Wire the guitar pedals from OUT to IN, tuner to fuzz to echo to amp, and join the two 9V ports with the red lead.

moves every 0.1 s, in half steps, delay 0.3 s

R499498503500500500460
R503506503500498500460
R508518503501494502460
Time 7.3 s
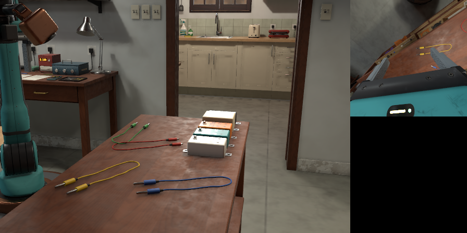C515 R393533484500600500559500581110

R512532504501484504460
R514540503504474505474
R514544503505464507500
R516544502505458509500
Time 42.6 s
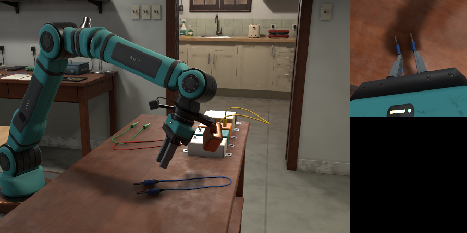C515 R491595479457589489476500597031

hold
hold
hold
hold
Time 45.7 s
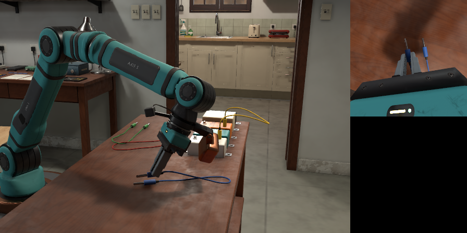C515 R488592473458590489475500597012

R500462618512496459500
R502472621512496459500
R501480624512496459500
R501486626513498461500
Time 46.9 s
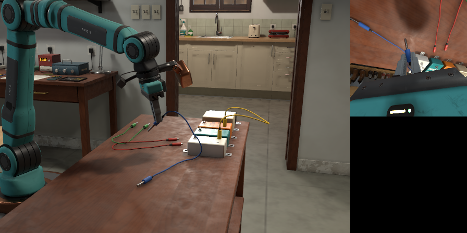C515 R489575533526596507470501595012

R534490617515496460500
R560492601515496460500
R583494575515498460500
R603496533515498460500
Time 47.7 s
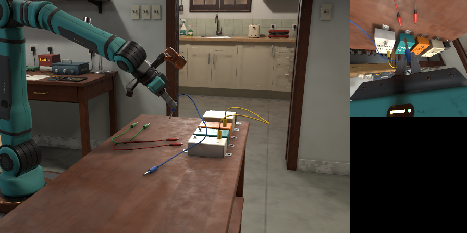C515 R503573566563574522467500594012

R618522474510500470500
R612532489507500480500
R594538505
R567532513
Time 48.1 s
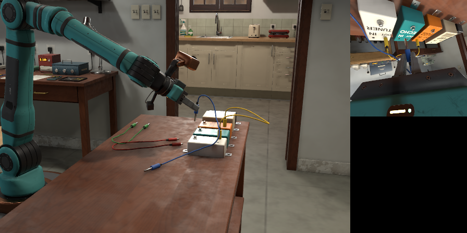C515 R526575560578555530464500593012

R541522512
R520510507499500498500
hold
hold
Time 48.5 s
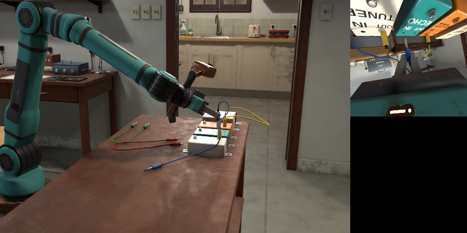C515 R541581560581550531464499593012

hold
hold
hold
hold
hold
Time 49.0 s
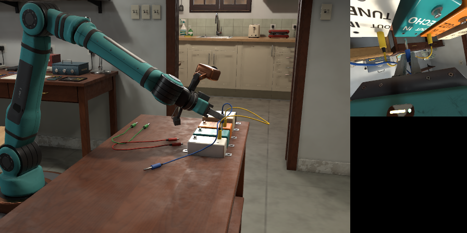C515 R543583561581549531464500593012

hold
hold
hold
hold
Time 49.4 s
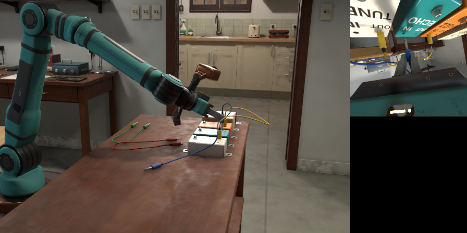C515 R543583561581549531464500593012

hold
hold
hold
R499500498
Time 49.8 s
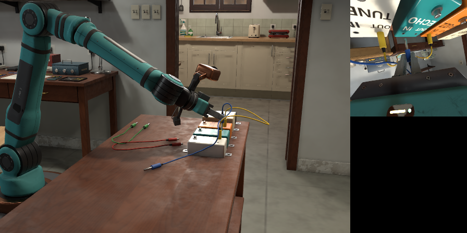C515 R543583561581549531464500593012

R499504498
R499508496
R497508497
R497508499
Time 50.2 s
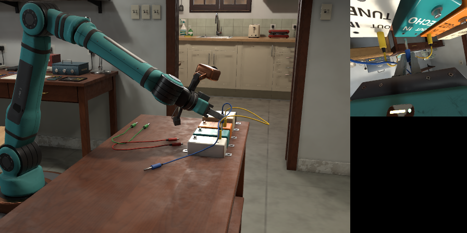C515 R543583561581549531464500593012

R497508499
R498508501
R497508499
R498506501
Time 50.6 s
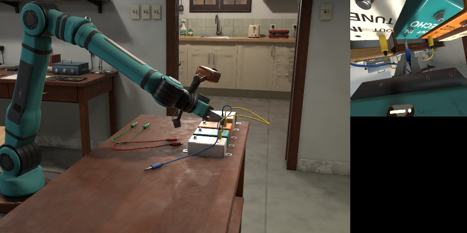C515 R543585561581549531464500593012

R498506501
R500504500
hold
hold
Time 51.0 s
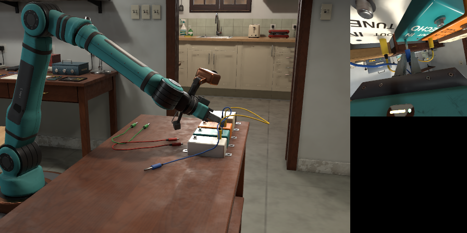C515 R543587561581549531464500593012

hold
hold
R497498499
R497506499
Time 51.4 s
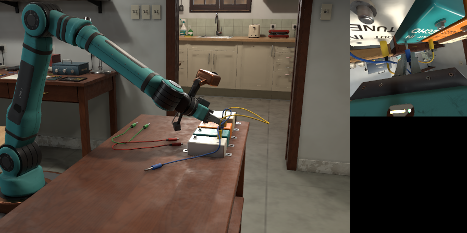C515 R543587561581549531464500593012

R497518499
R498528501
R498532501
R500534500
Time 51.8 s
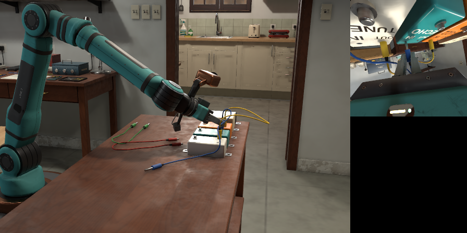C515 R543588561581549531464500593012

R500536500
R500534500
R500524500
hold
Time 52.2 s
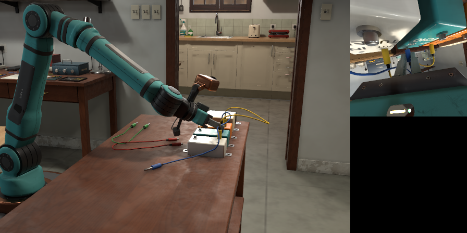C515 R543593561582548532464500593012

hold
hold
R500512500
R500502500
R500496500
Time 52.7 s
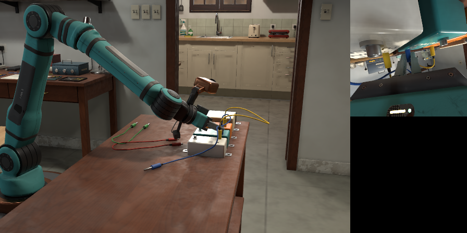C515 R543593561583547532464500593012

R500492500
hold
R500492500
hold
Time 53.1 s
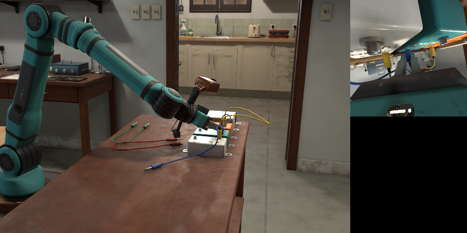C515 R543593561581549532464500593012

hold
R498496501500500500500
hold
hold
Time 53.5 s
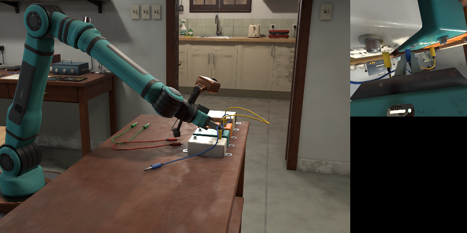C515 R543593561581550532464500593012

hold
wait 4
R498496501500500500511
hold
hold
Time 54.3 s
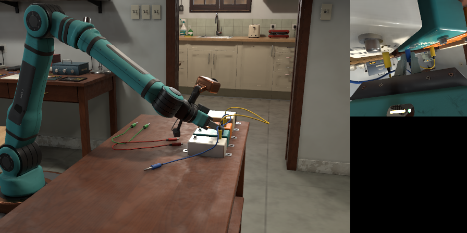C515 R543593561581550531464500593012

hold
R495496498
R485488495499500498500
R471476486
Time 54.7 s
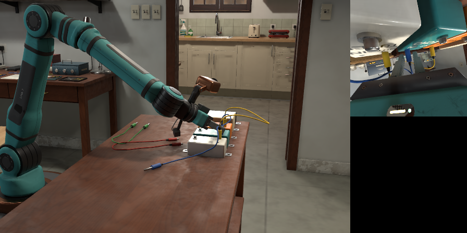C515 R543593561581550531464500593023

R444466472499498503500
R425462460495496510508
R421468456493494520500
R426478453487492528500
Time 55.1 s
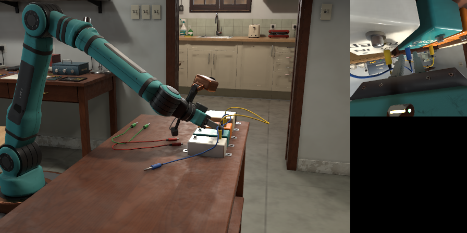C515 R540591560581550531464500593023

R435488452486488535500
R438494449483488539500
R437498447481488539500
R436500445481488539500
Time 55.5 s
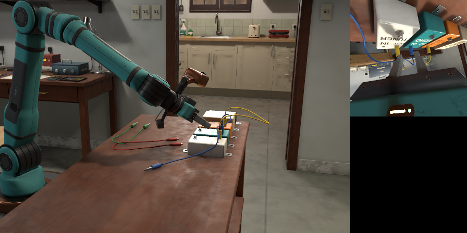C515 R526586551571563532459500591031

R438500445479486540500
R439504442479486540500
R442506443478486538500
R442508443478486536500
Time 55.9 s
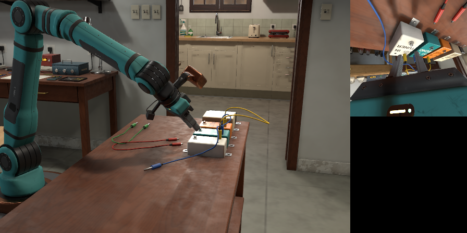C515 R516587542552581528452500588031

R442512443476486537500
R442512443476486537500
R442516443474488538500
R444518444473488536500
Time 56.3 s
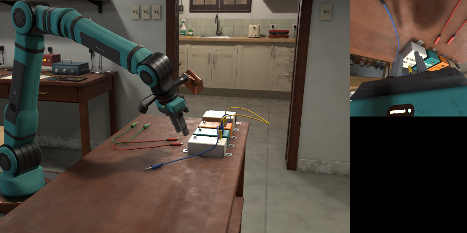C515 R506588531531593520445500584031

R445524446473488536500
R448532447474486533500
R451544450479488529500
R456552457483490522500
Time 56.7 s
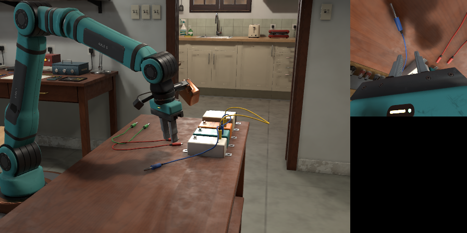C515 R497591523511599508440500580031

R467548470
R478536481494498507500
R490518491
hold
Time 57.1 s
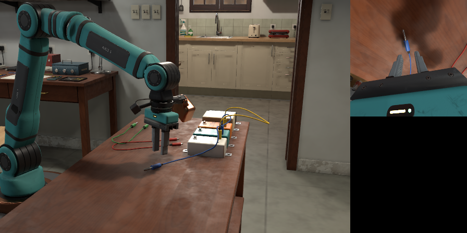C515 R488600513494600495435500576031

hold
hold
hold
hold
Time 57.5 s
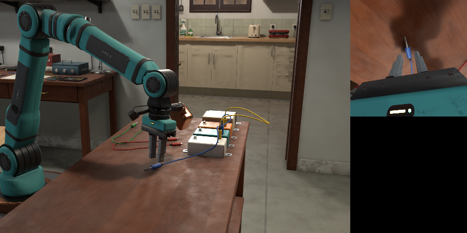C515 R487603512493600494435500576031

hold
R498504501
R497514499
R497522499
R497526499
R498522501
R498516501
hold
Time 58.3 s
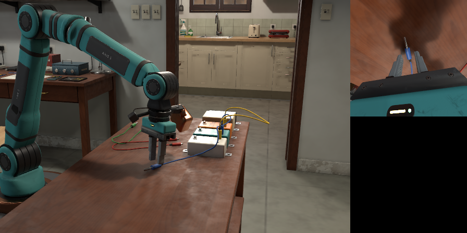C515 R487605512493600494435500576031

hold
hold
R498498501500498500485
hold
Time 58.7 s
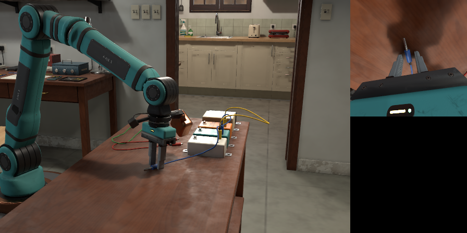C515 R487608512493600494435500576031

hold
hold
R498496501501506497500
R498496501504512494500
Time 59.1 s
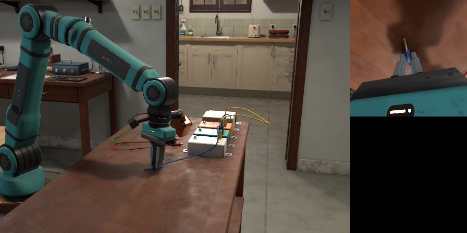C515 R487609512493600494434500575016

R498498501505522492500
R498498501505532492500
R499498503501538497500
R499496503498538505500
